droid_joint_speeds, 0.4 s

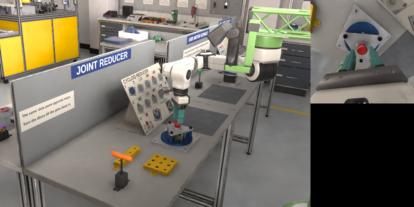R joints 48 82 -92 124 -98 92 40, 659 78 963, 0 0 -100, 58 -82 0, 42. Torso joints 431. Base. Camera 364 1418 1570, 27 -89 -36, -95 -31 4

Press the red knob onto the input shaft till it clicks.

[0.01, -0.04, -0.08, -0.01, -0.08, -0.04, -0.01, 0.98, 0.000, 0.000, 0.000, 0.000]
